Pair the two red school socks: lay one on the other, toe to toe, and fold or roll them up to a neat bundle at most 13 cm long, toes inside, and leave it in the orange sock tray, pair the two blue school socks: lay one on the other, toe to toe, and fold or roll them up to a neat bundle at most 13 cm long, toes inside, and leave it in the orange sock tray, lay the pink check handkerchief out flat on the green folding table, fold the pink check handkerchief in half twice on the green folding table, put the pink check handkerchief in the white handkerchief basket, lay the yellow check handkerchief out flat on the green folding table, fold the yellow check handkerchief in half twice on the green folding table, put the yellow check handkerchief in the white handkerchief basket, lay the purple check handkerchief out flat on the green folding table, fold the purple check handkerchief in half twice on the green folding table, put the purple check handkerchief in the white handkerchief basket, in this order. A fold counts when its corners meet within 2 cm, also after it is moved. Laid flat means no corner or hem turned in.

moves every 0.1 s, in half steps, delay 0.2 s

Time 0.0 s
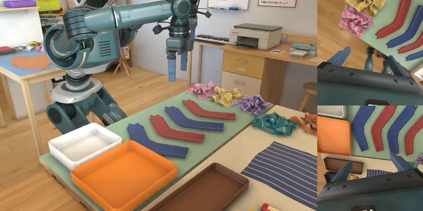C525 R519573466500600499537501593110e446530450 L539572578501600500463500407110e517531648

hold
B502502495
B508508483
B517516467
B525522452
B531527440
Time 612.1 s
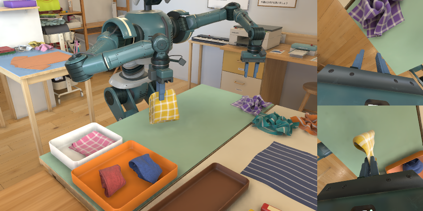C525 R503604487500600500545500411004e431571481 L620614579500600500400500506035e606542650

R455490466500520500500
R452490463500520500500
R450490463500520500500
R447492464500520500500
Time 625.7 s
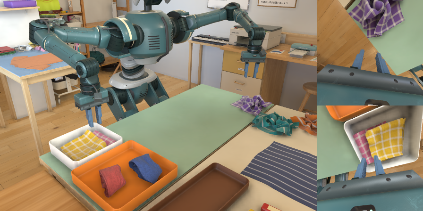C525 R444621467501600501425501434023e389545514 L620614579500600500400500506035e606542650

R490498491503528497500
R488498491503532497505
R488500491505532497500
R486500488505534497505
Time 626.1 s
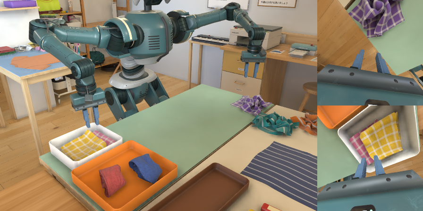C525 R442621465503600503414504449023e389545514 L620614579500600500400500506035e606542650

R486500488505534497500
R486498490503534497500
R488500491503534497500
R488500491505534497504e497504503
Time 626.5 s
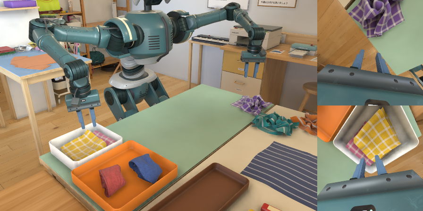C525 R439621463507600506404508473029e389545515 L620614579500600500400500506035e606542650

R486500490505534497500e497506503
R488500491505534497503
R488500491505534497500
R488500491507534498503
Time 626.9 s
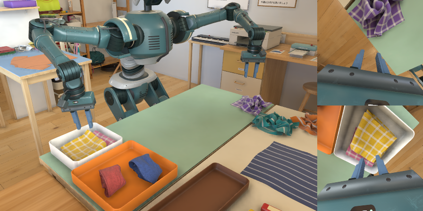C525 R436621461511599507401511499036e388545516 L620614579500600500400500506035e606542650

R486502490509532498500
R485502492511532499503
R485504492511534499500
R487504493509534496503
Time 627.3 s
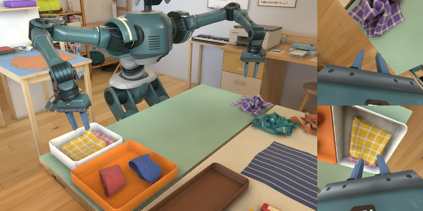C525 R433621458515599509404512525042e388545515 L620614579500600500400500506035e606542650

R487506493509532496500
R485506492511532499503
R485508492511532499500
R485508492509532496503
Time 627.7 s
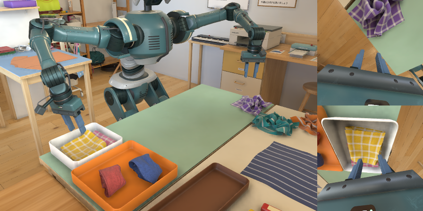C525 R431622457519597512412511546045e389545515 L620614579500600500400500506035e606542650

R485508492509532496500
R487508493511530499500e500506498
R489506493509528498500e498510500
R489506495507526498504
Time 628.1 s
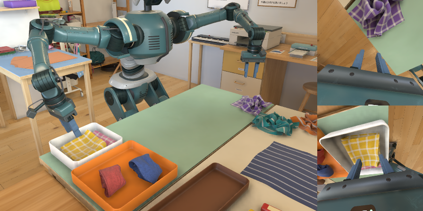C525 R427624455525596515428508569051e389545514 L620614579500600500400500506035e606542650

R488506497506522500500
R491506496506518500500
R495506497504514499500
R494504499504512499500
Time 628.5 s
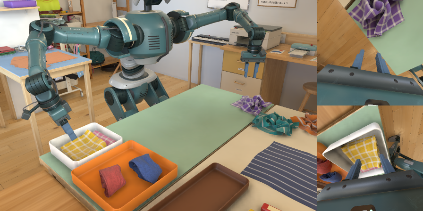C525 R425625454529595515442504581055e389546513 L620614579500600500400500506035e606542650

hold
R500500500500502500500
hold
hold
